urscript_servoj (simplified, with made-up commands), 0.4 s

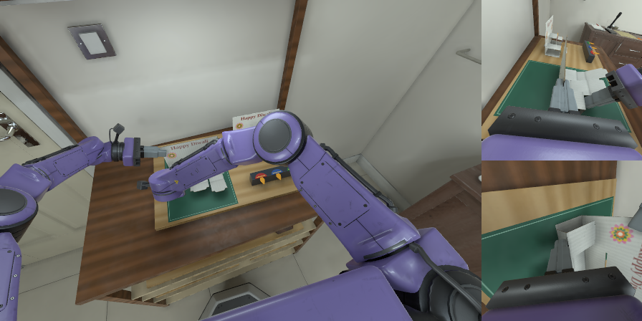R joints 103 -13 50 77 56 61 -4, 557 104 53, 57 1 -82, 82 2 57, 0. L joints 93 23 36 44 57 -87 87, 648 138 133, 3 -94 -34, -100 -3 0, 0. Torso joints 756. Base. Head -15 51. Camera 123 -19 666, 61 -16 -78, -26 -97 0
right: servoj([1.7941, -0.2276, 0.8662, 1.3361, 0.9817, 1.0636, -0.0756])
right: rq_move(255)
left: servoj([1.6164, 0.4054, 0.6353, 0.7645, 0.9896, -1.5157, 1.5259])
left: rq_move(254)
set_torso([0.756])
set_base([0.000, 0.000, 0.0000])
set_head([-0.2589, 0.8944])

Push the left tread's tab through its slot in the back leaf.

right: servoj([1.7984, -0.2324, 0.8560, 1.3430, 0.9528, 1.0618, -0.0418])
right: rq_move(254)
left: servoj([1.6122, 0.4029, 0.6358, 0.7581, 0.9899, -1.5183, 1.5288])
left: rq_move(255)
set_head([-0.2572, 0.8945])
